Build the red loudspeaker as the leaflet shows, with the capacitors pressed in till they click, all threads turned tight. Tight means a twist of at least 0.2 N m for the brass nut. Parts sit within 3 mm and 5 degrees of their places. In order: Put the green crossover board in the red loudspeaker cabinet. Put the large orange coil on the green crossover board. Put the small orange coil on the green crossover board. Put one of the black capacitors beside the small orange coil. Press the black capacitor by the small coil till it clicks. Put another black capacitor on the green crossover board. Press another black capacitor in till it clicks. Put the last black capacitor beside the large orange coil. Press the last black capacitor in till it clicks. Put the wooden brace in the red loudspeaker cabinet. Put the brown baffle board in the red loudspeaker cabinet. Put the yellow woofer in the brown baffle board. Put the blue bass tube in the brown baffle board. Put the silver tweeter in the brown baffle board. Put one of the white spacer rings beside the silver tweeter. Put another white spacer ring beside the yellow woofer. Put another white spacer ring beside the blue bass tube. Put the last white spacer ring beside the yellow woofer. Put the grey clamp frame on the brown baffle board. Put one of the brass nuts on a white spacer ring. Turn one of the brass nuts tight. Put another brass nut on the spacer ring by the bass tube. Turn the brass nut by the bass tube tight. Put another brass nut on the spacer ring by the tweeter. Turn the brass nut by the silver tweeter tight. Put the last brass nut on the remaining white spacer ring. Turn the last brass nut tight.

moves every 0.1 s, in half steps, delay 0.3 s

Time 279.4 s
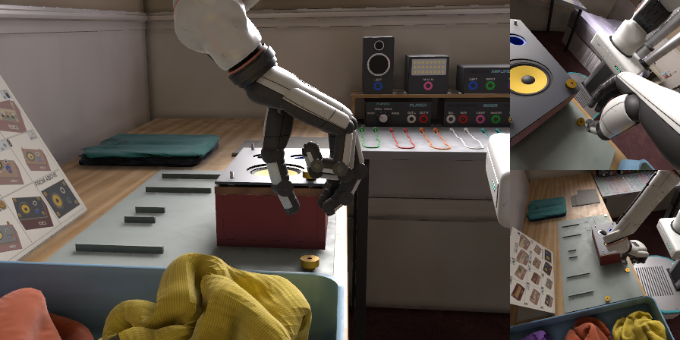C513 R520562458500600500598500522030t521541676i534592678m509592678r486557594l470555585e566432464

hold
hold
R502526501
R502550501
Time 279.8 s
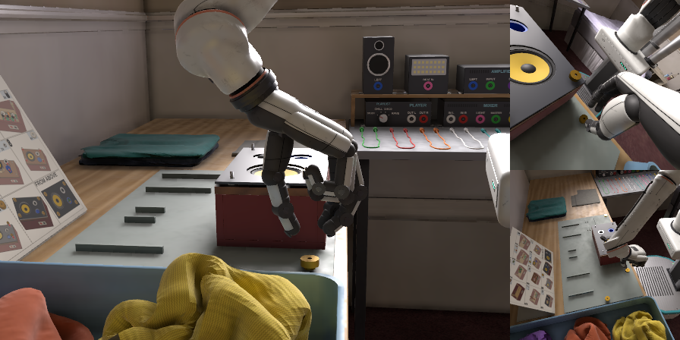C513 R520564458499600500598501522030t521541676i534592678m509592678r486557594l470555585e566432464

R502554501
R502542501
R502524501
hold
